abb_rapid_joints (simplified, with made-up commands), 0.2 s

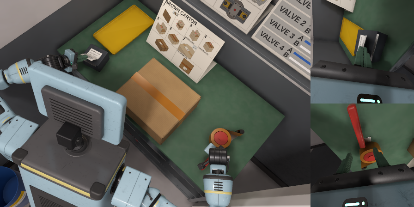R joints 115 107 -85 125 80 -78 -140, 359 -538 973, 32 -12 -94, 36 93 1, 60. L joints 105 73 -84 118 56 -37 -44, 582 292 989, 75 -34 -57, -58 8 -81, 0. Torso joints 413. Base. Camera 11 -318 2199, 36 11 -93, 38 -93 3
T_ROB_R: MoveAbsJ [115.2,107.4,-84.9,125.0,80.2,-77.5,-139.9], v10, fine, tool0;
T_ROB_R: g_MoveTo 59.9;
T_ROB_L: MoveAbsJ [105.2,72.5,-84.4,117.9,56.2,-37.1,-44.5], v10, fine, tool0;
T_ROB_L: g_MoveTo 0.4;
Set_torso [413.1];
Set_base [0.0,0.0,0.0];

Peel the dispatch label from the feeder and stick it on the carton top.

T_ROB_R: MoveAbsJ [115.1,107.4,-84.9,125.0,80.2,-77.5,-139.8], v10, fine, tool0;
T_ROB_L: MoveAbsJ [108.2,71.4,-82.9,116.5,61.3,-40.2,-47.9], v150, fine, tool0;
T_ROB_L: g_MoveTo 0.0;
Set_base [-0.1,-0.1,0.0];
